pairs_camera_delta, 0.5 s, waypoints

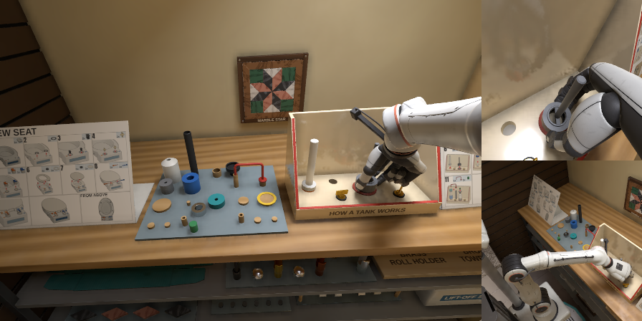R 383 62 722, -18 70 69, 85 -24 47, 52, tips 21 30 177, 34 104 178, 9 102 177, -14 57 84, -30 57 76. Base. Camera 531, -5 -84 -54

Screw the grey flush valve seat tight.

position x=-4 y=-3 z=+3 rotation rx=+1.0 ry=+11.9 rz=+7.8 grip=-15 thumb thumb_x=+1 thumb_y=+12 thumb_z=-2 index index_x=-1 index_y=-7 index_z=-1 middle middle_x=+0 middle_y=-5 middle_z=-2 ring ring_x=-1 ring_y=+2 ring_z=-4 little little_x=+0 little_y=+1 little_z=-4 | base forward=+0 left=+0 turn_left=+0.0
